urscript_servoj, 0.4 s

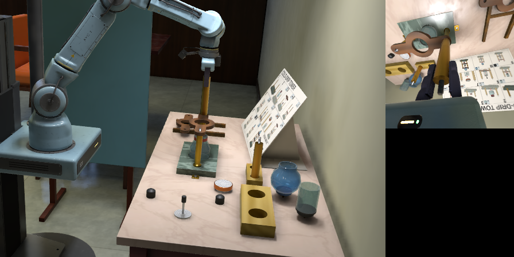R joints -22 27 -13 83 -18 83 -19, 580 126 266, 0 0 -100, -7 100 0, 25. Torso joints 417. Camera 671 -1547 702, -7 94 -35, 99 10 7
servoj([-0.3833, 0.4743, -0.2220, 1.4546, -0.3077, 1.4492, -0.3392])
rq_move(168)
set_torso([0.417])

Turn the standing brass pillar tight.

servoj([-0.5059, 0.5196, -0.4397, 1.4151, -0.2078, 1.4886, 0.4625])
rq_move(255)
